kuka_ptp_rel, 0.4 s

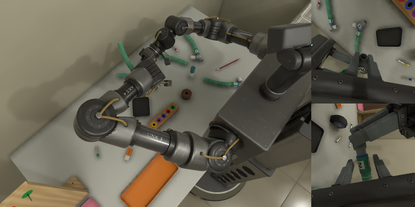R joints 65 11 -56 93 -51 -1 147, 535 146 228, 4 94 -34, -15 34 93, 47. L joints 121 33 -106 134 -63 -6 33, 475 148 221, 39 -24 -89, -30 88 -37, 19. Torso joints 644. Base. Camera 105 479 1076, 28 -30 -91, -75 -66 -1

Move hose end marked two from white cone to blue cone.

R: PTP_REL {A1 0.39, A2 6.86, A3 3.79, A4 6.04, A5 -3.43, A6 3.34, A7 3.46}
L: PTP_REL {A1 -0.37, A2 2.13, A3 -0.97, A4 -1.12, A5 -0.95, A6 0.72, A7 0.46}
L: GRIP(0.0)
